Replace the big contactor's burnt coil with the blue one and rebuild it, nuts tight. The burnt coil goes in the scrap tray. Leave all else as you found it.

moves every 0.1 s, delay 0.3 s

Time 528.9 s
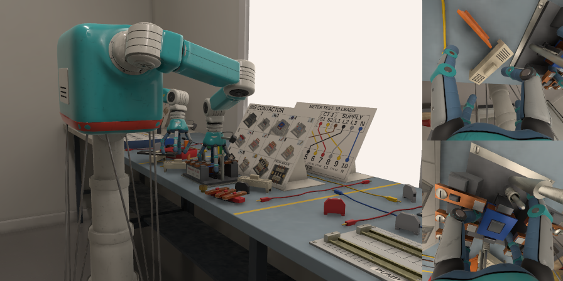C509 R507583629500600501400500492056t500473623i575500622m500543624r424500622e524504564 L470577658500597475600499497070t500529623i576500622m500445623r424500622e415514718

R499477500t500505499
R499468500t500503499
R500474500t500499500
hold
R499498499
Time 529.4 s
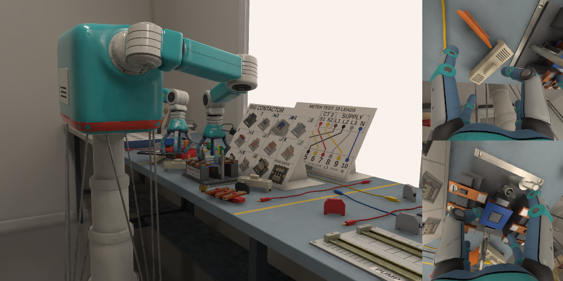C509 R506572629500600501400500492064t500473623i575500622m500550623r424500622e526498562 L470577658500597475600499497070t500529623i576500622m500445623r424500622e415514718

hold
R499498499
R501483487
R504463470500499500500
R506472454500498500500
R506499445500497500500
R507517441499497500500
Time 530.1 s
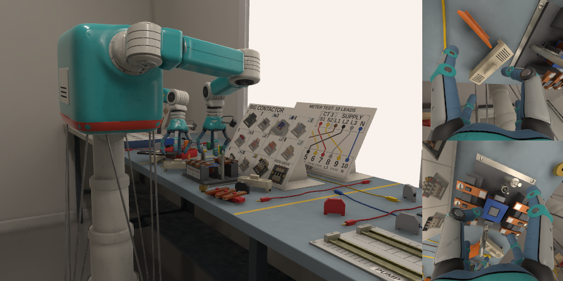C509 R507565625500600501400500492065t500471623i575500622m500550623r424500622e531491556 L470577658500597474600499497070t500529623i576500622m500445623r424500622e415514718

R507520441499496500500
R507520441500496501500e508503448
R507520441500497501500
R507520441499497500500
R506519442499497500500
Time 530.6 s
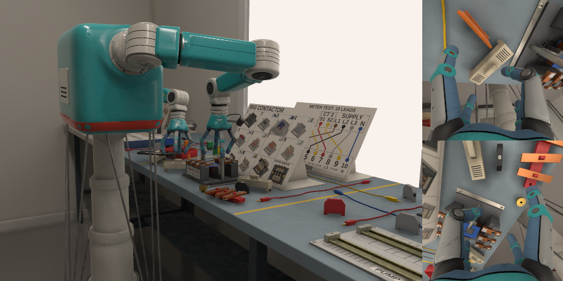C509 R510566598501600500401501486065t500471623i575500622m500550623r424500622e538491534 L470577658500597474600499497070t500529623i576500622m500445623r424500622e415514718

R505519453500498500500
R503518469500498500500
R502513483
R501506492
R500502497
